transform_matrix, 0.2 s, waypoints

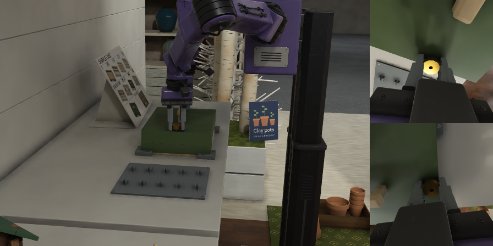R 330 -52 92, 0 0 -100, 8 -100 0, 29. L 336 227 93, 0 0 -100, -98 -20 0, 29. Base. Camera 174 1701 533, 9 -96 -28, -100 -10 2
right matrix: 0.997 0.077 -0.001 0.330 0.078 -0.997 0.003 -0.052 -0.001 -0.003 -1.000 0.092; gripper: 0.029
left matrix: 0.202 -0.979 0.001 0.336 -0.979 -0.202 -0.004 0.227 0.004 0.000 -1.000 0.093; gripper: 0.029
base: 0.000 0.000 0.000

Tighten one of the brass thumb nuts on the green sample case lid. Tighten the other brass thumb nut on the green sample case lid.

right matrix: 0.891 -0.455 0.000 0.332 -0.455 -0.891 0.003 -0.053 -0.001 -0.003 -1.000 0.093; gripper: 0.039
left matrix: -0.339 -0.941 0.006 0.336 -0.941 0.339 0.000 0.229 -0.002 -0.005 -1.000 0.092; gripper: 0.039
